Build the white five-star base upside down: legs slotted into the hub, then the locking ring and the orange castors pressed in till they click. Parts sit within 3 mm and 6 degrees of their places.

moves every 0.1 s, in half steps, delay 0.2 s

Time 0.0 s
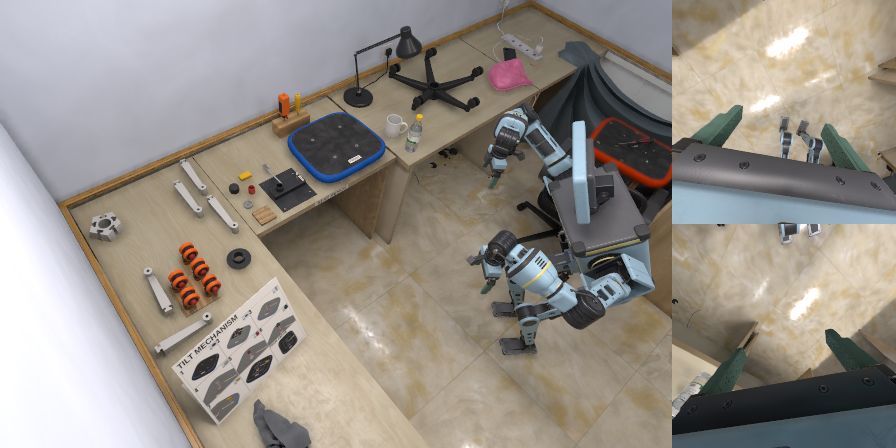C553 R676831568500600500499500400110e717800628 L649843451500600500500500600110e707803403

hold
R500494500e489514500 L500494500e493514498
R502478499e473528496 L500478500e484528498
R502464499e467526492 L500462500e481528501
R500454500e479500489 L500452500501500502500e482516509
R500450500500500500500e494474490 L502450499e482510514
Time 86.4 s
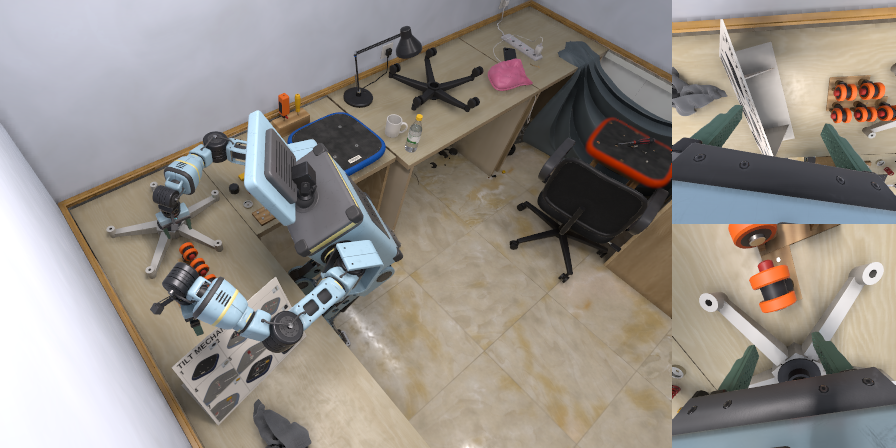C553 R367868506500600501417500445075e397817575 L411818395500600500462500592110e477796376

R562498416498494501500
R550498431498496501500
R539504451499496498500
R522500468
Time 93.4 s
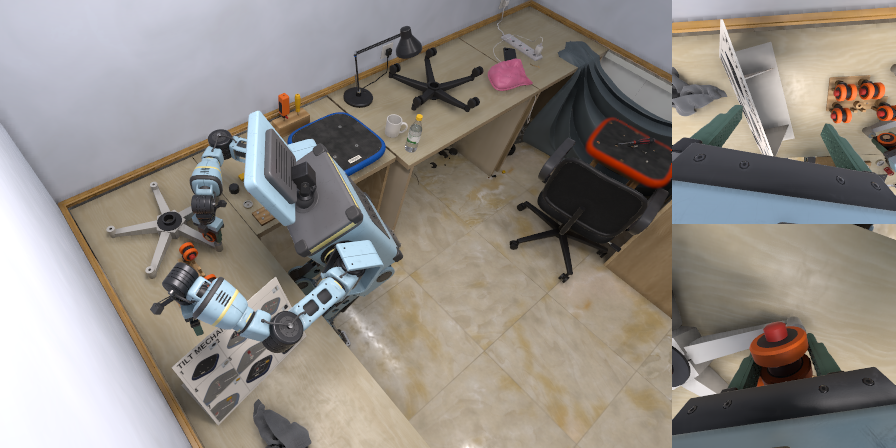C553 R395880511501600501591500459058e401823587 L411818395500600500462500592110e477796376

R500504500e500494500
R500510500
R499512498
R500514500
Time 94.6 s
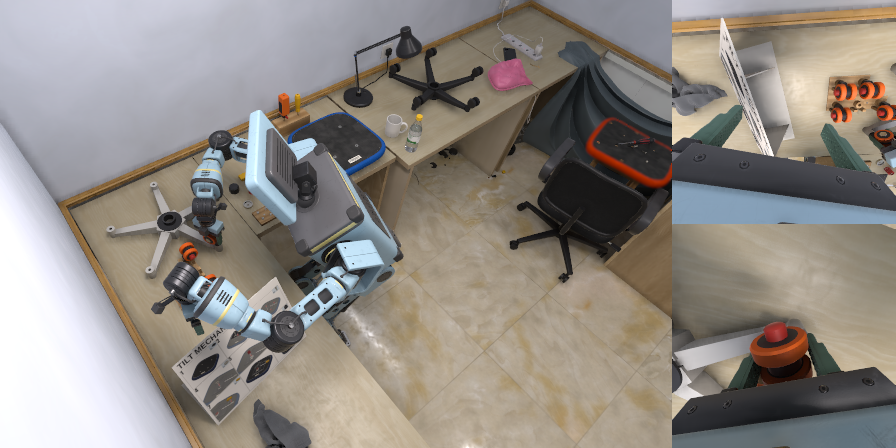C553 R395884511501600501591500459058e401824586 L411817395500600500462500592110e477796376

R500524500
R500512500
R500502500
R500494500501500502508
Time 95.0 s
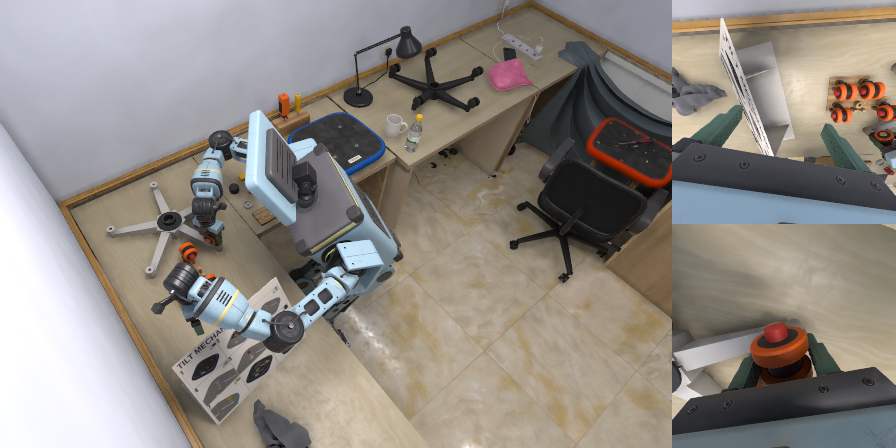C553 R395884511501600500591499459058e401824587 L411818395500600500462500592110e477796376

R500492500
R500490500
hold
R498494501
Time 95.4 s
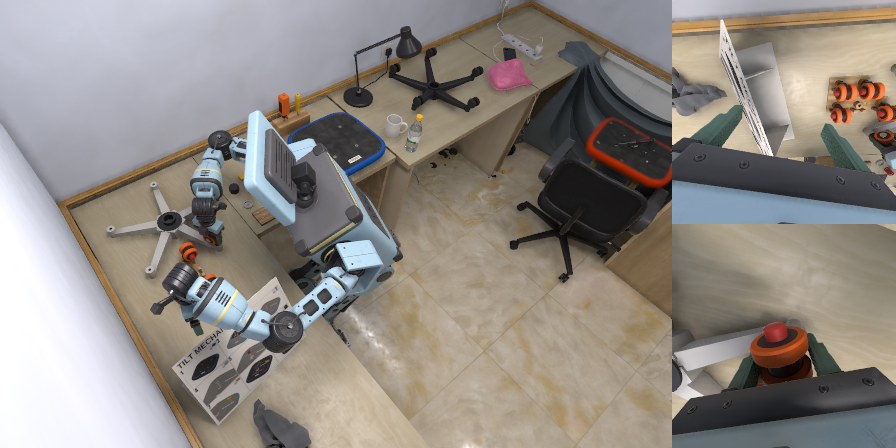C553 R395883511501600500591499459058e401824587 L411818395500600500462500592110e477796376

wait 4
R500498500
R500500500501500504516
hold
hold
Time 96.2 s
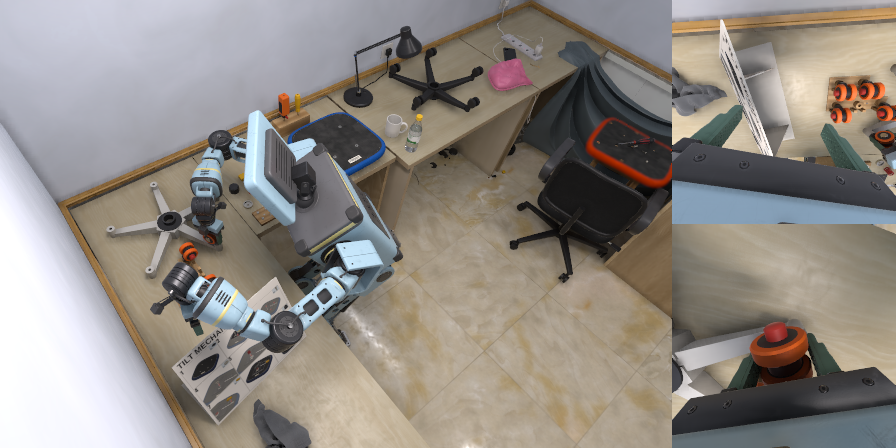C553 R395883511502600500591499459058e401824587 L411818395500600500462500592110e477796376

hold
R500500500
R500486500
R500468500
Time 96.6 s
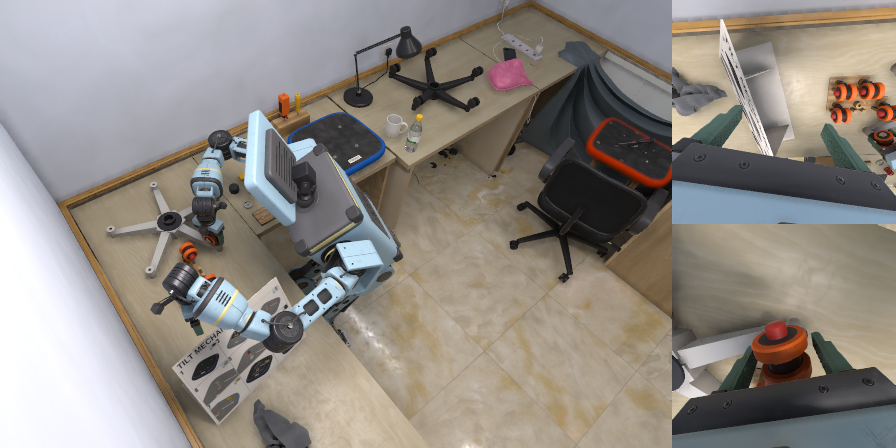C553 R395883511500600501591500459074e401824587 L411818395500600500462500592110e477796376

R500448500
R502434499
R503438490500510500500e496464491
R504448477502524499500
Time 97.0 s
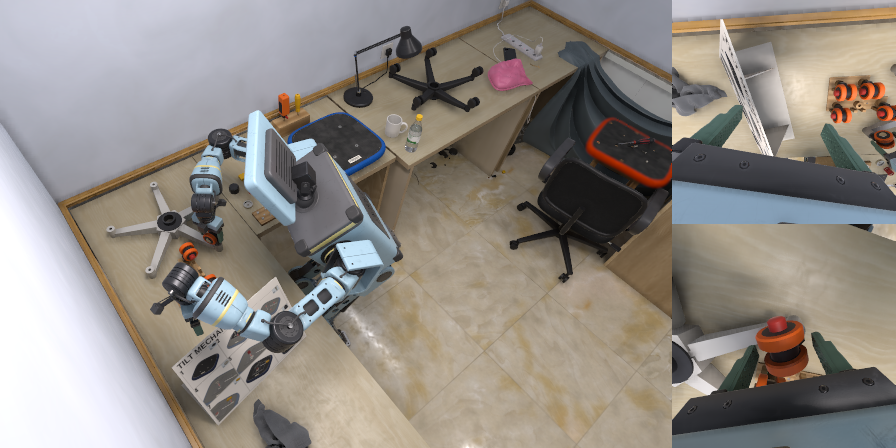C553 R395876511500600501591500459074e401821587 L411818395500600500462500592110e477796376

R507464458502546499500
R509478441500566500500
R510490432500576500500
R510498427500582500500
